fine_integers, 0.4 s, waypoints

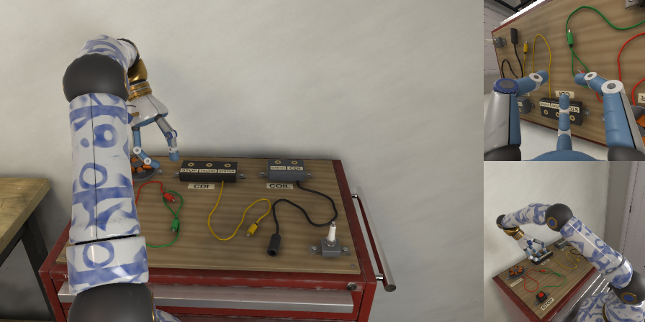R 527 28 120, -37 -39 -84, 54 64 -54, 43, tips 0 -35 146, 23 13 147, -23 13 147. Base. Camera -281 -185 620, 85 4 -53, 5 -100 0
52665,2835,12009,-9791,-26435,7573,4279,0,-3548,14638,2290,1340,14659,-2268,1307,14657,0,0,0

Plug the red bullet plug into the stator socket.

54670,5058,6537,-10637,-25770,8141,1528,0,-2099,14348,716,353,14072,-743,439,14066,10,0,0
